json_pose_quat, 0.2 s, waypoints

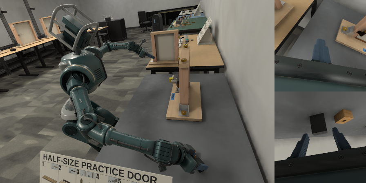R 563 -602 793, 70 23 -68, -32 95 0, 59. L 524 305 953, 82 -8 -57, -10 -100 1, 0. Base. Camera 377 -1032 1378, -2 88 -48, 99 -5 -14
{"right": {"position": [0.563, -0.602, 0.793], "rotation": [0.396, -0.149, 0.904, 0.065], "gripper": 0.059}, "left": {"position": [0.524, 0.305, 0.953], "rotation": [0.025, 0.885, -0.041, 0.464], "gripper": 0.000}, "base": [0.000, 0.000, 0.000]}

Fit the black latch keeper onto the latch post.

{"right": {"position": [0.564, -0.601, 0.789], "rotation": [0.394, -0.151, 0.905, 0.062]}, "left": {"position": [0.524, 0.305, 0.952]}}
